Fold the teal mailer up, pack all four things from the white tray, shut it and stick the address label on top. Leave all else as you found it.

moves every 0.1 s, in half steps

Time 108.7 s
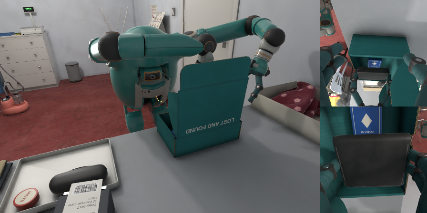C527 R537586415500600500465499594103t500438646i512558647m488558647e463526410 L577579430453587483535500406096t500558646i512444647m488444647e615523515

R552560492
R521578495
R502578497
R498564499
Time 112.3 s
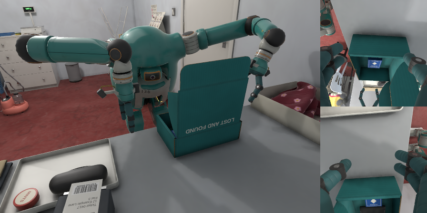C527 R467583389500600501466499594069t500455646i512541646m488542647e396524408 L577579430453587482535500406096t500558646i512444647m488444647e615524515

R422500406t500501500i500502500m500502500e464502516
R423500407e474500513
R422500409
R422502409
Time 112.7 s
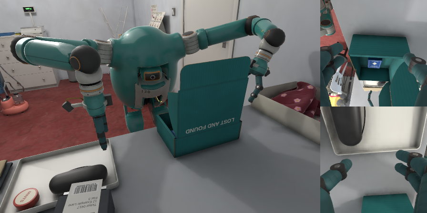C527 R451583369501600501466499594069t500456646i512543647m488543647e389525411 L577579430453587482535500406096t500558646i512444647m488444647e615524515

R424500410
R438502425499502502500
R455500446
R478500472
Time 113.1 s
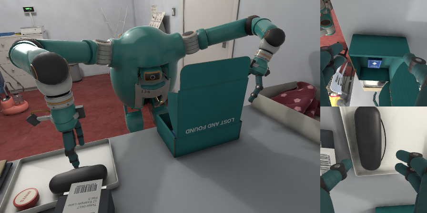C527 R439583354500600501467499594070t500456646i512543647m488543647e390527410 L577579430453587482535500406096t500558646i512444647m488444647e615524515

hold
hold
hold
R498520499
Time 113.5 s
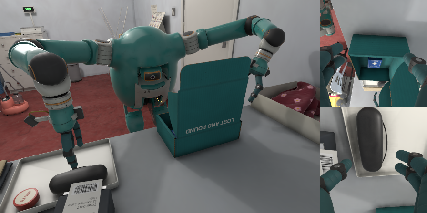C527 R439584353500600500467500594070t500456646i512543647m488543647e390527410 L577579430453587482535500406096t500558646i512444647m488444647e615524515

R495540497500498500500t500504500i500497500m500497500
R495556497t500502500i500498500m500498500
R496564495t500504500i500496500m500496500
R497562498t500499500i500499500m500499500
